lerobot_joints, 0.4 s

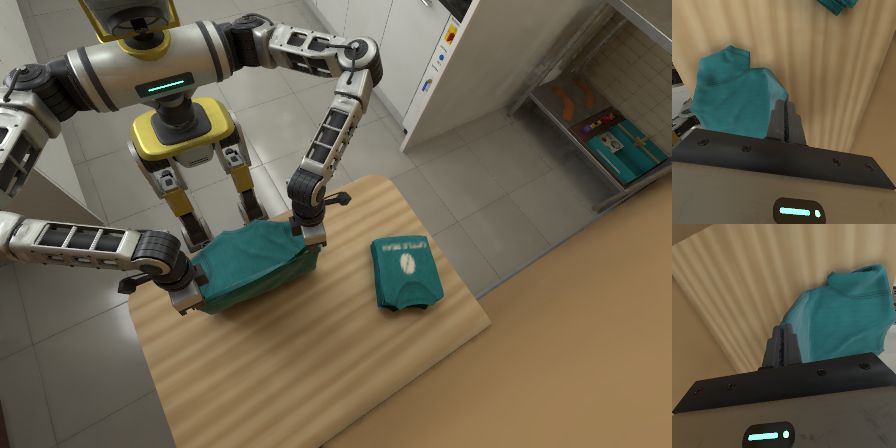R joints 97 32 -98 91 -96 78 -30, 528 -130 1010, 24 0 -97, -97 -1 -24, 3. L joints 111 33 -118 94 -85 66 133, 524 156 1011, 24 1 -97, 94 -26 23, 3. Torso joints 450. Base. Camera 749 -15 1768, -30 30 -91, 49 87 12
{"right_j1.pos": 97.2, "right_j2.pos": 32.2, "right_j3.pos": -98.2, "right_j4.pos": 91.4, "right_j5.pos": -96.2, "right_j6.pos": 78.5, "right_j7.pos": -30.3, "right_grip.pos": 3, "left_j1.pos": 111.5, "left_j2.pos": 32.6, "left_j3.pos": -118.2, "left_j4.pos": 93.8, "left_j5.pos": -85.1, "left_j6.pos": 66.1, "left_j7.pos": 133.3, "left_grip.pos": 2, "t1.pos": 449.8, "forward.pos": 0.0, "left.pos": 0.0, "turn_left.pos": 0.0}

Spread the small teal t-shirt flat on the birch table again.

{"right_j1.pos": 97.4, "right_j2.pos": 32.2, "right_j3.pos": -97.9, "right_j4.pos": 91.4, "right_j5.pos": -96.0, "right_j6.pos": 79.0, "right_j7.pos": -30.5, "right_grip.pos": 5, "left_j1.pos": 111.8, "left_j2.pos": 32.7, "left_j3.pos": -118.0, "left_j4.pos": 93.7, "left_j5.pos": -84.5, "left_j6.pos": 66.4, "left_j7.pos": 133.1, "left_grip.pos": 0, "t1.pos": 404.7, "forward.pos": 0.0, "left.pos": 0.0, "turn_left.pos": 0.0}
